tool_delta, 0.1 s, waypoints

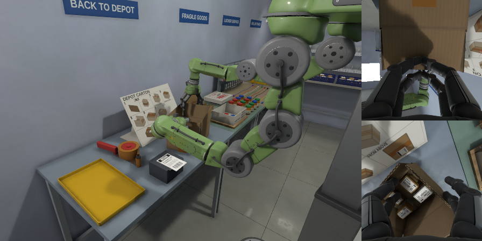R 76 436 1174, -5 99 11, 90 0 44, 95, tips 19 -55 147, 18 56 147, -18 56 147, -18 -56 146. L 23 429 925, 33 31 89, -94 0 34, 0, tips 18 5 147, 18 -6 147, -18 -6 146, -18 5 147. Base. Camera 614, 1 41 91, 100 -3 0

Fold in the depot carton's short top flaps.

R490490498500500500501t500499500i500500500m500500500r500500500 L499500523500500500501t500483491i500525486m500524487r500475486 B500500500
